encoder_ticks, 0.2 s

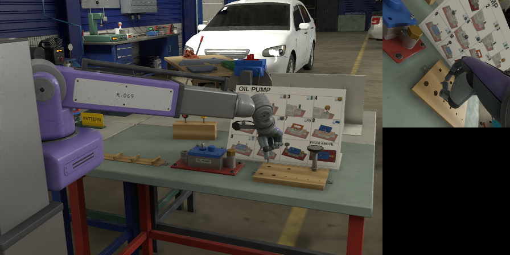R joints 49 78 150 30 -52 -69, 565 -479 71, 0 -17 -99, 100 7 -1, 0, tips 18 37 104, 20 55 103, 6 33 77, -8 30 70, -17 31 62. Torso joints 659. Base. Camera -799 -708 563, 90 34 -27, 34 -94 -3
2606,2941,150,2386,1457,1260,0,18,37,104,20,55,103,6,33,77,-8,30,70,-17,31,62,659,0,0,2048

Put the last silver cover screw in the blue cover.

2568,2946,121,2402,1426,1260,1,18,40,102,20,51,101,7,33,74,-8,30,66,-16,31,60,659,0,0,2048
